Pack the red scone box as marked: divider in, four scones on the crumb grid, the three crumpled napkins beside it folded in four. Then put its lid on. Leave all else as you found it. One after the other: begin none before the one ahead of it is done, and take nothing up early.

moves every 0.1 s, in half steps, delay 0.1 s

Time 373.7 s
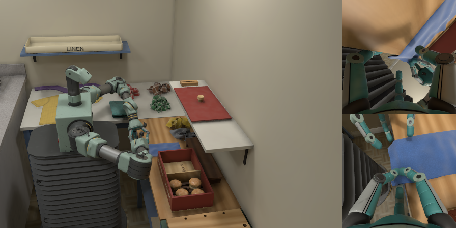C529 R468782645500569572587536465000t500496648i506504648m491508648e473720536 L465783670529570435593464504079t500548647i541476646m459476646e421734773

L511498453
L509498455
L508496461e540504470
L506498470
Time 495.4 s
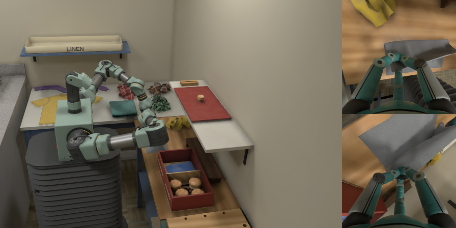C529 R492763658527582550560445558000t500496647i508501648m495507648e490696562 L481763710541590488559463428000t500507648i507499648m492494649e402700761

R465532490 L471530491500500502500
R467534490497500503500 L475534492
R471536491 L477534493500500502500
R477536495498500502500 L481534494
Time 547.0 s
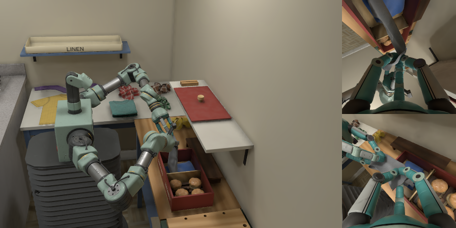C529 R510729595538553576546560434000t500495648i507502648m493508650e455723494 L507730615549560436583493556000t500506648i510495649m494498648e452687718

R513514505 L513514507501498496500
R513514505499500496500 L513514507
R515514506 L513514507
R516514504498498498500 L513514505501500496500
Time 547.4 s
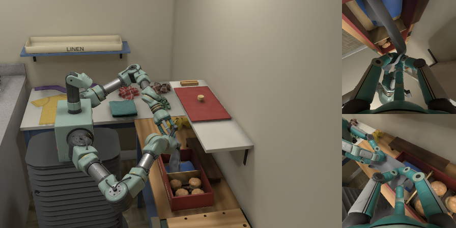C529 R514733596539553575548558434000t500495648i507502648m493508650e456724495 L510733616550559437582491557000t500506648i510495649m494498648e453689718

R516514504 L513514505
R513512505 L513514507503500497500
R513514505498500498500 L513514507505498497500
R513514505 L513514507
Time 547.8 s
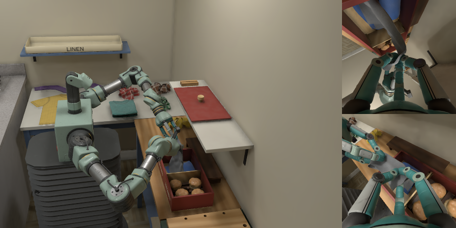C529 R517736597539553576549558435000t500495648i507502648m493508650e457726496 L513736617551559438582489556000t500506648i510495649m494498648e454691717

R513514505 L513514505505500497500
R511512505498500500500 L513512505505500497500
R511510505 L511510505505500497500
R508506502 L507508506503500497500
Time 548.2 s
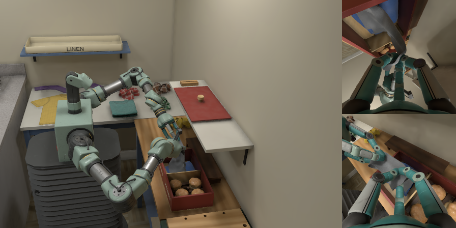C529 R519739598539553575549557434000t500495648i507502648m493508650e459727497 L516738617552560440581486556000t500506648i510495649m494498648e455692716

R506504501498502500500 L503506505502500498500
hold
hold
hold
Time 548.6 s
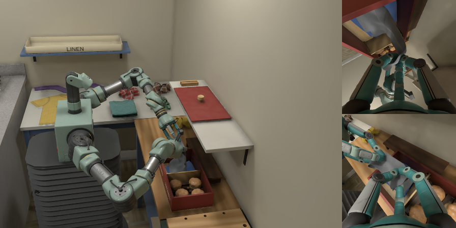C529 R520740598540554574549556433000t500495648i507502648m493507650e459727498 L517739618553560440581485556000t500506648i509495649m494498648e455693716

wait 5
R500498502 L500500502500500498500
R503502503498500500500 L503502503502500498500
R507506504498500502500 L507506504504500499500
R511510505 L509508506505500497500
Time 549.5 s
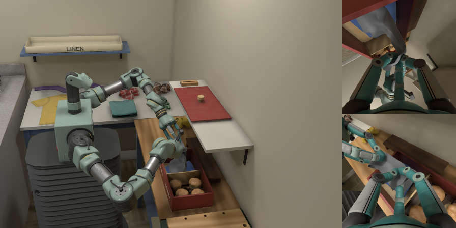C529 R521740598540554574549556433000t500495648i507502648m493508650e460727498 L517740618553560440581484556000t500506648i509495649m494498648e456693716

R513512505495500503500 L511512507507498497500
R515514506495500503500 L513514507507498495500
R515514506493500505500 L515516506509498496500
R516514504493502505500 L515516506511498496500
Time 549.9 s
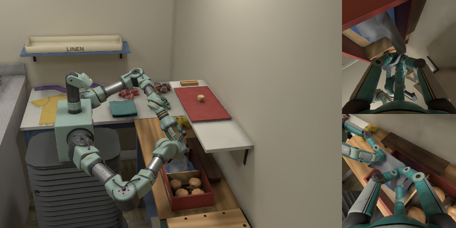C529 R524743599538557573548556432000t500495648i507502648m493507650e462728500 L520743618555562443581480555000t500506648i509495649m494498648e457694714

R515514506493502505500 L513518505513498497500e507490477
R515516506491504502500 L513516507515496497500
R513516505491504502500 L513516507515496497500
R511516505489504502500 L511516507517496496500
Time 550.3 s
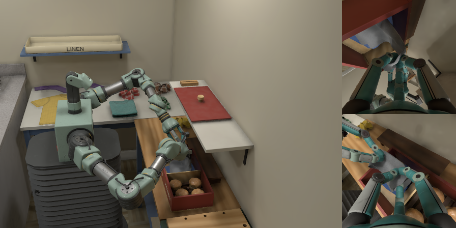C529 R527747600538561570545553429000t500495648i507502648m493507650e465728503 L523747619556565449580474555000t500506648i509495649m494498648e458692710

R511514505489504504500 L511516505517496496500
R511514505489506504500 L509516504519496496500
R509514504489506504500 L507516504519496498500
R505512503489506502500 L505514505519496498500
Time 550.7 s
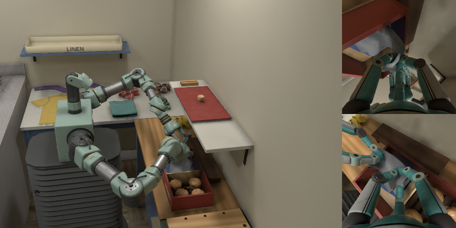C529 R529750600538565566543551425000t500494648i507502648m493507650e467728505 L525750619558568456578467553000t500506648i509495649m494498648e459690706

R502512500489504504500 L501512504518496500500
R500512500489504504500 L499512504518496502500
R498512500488504506500 L498512502519496504500
R498510500489506504500 L495512503519496506500
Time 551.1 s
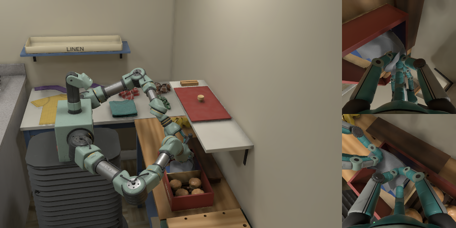C529 R530753601537570561540547421000t500494648i507501648m493507650e470727507 L526752620559573464577462551000t500506648i509495649m494498648e460688701

R496510499488504506500 L495510503519496506500
R496510499488504506500 L493508503519496508500
R496508499490504506500 L495510503519496508500
R494508499490504506500 L493510503519498508500
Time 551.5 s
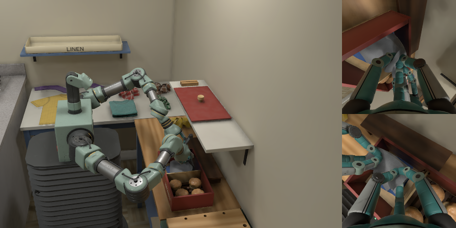C529 R529755601536575556537543418000t500494648i507501648m493507650e472726510 L526755619556578473578460548000t500506648i509495649m494498648e460685694

R494510499490504506500 L493512503517498508500
R493510496488504508500 L491510502517498508500e503490460
R493512496488504508500 L491512502518498510500
R489512495488504509500 L489512502518498510500
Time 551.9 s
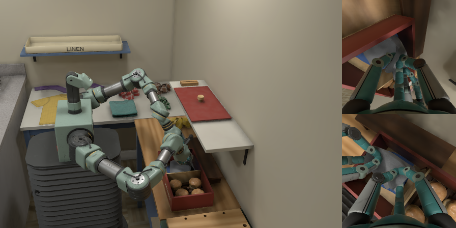C529 R529758601534580550534540415000t500494648i507501648m493507650e474724512 L525758619552584483580459544000t500506648i509495649m494498648e461683686

R487514495488504509500 L485516501518498510500
R485512494488504509500 L483516502516498510500
R485514494488504508500 L481514502516498510500
R485512494490504508500 L483512502514498509500
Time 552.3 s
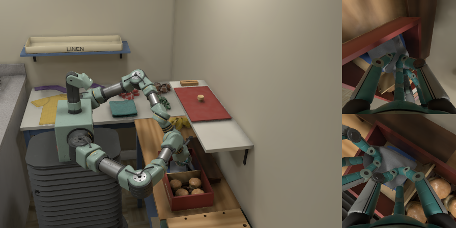C529 R527761601530584545530536412000t500494648i507501648m493507650e475724514 L523760618548587490582460540000t500506648i509495650m494498648e461682681

R487508495492502506500 L487510503513498507500
R491504496495502505500 L488508506509498506500
R495500497495502503500
hold
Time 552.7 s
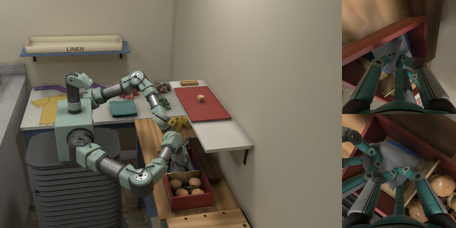C529 R525763600527587542528534411000t500493648i507501648m493507650e476723515 L521762618544590495584461538000t500506648i509495650m494498648e461682677

R497496495
hold
hold
R499500496498502502500 L496500507504498501500
R499502496495502503500 L496504507506498501500
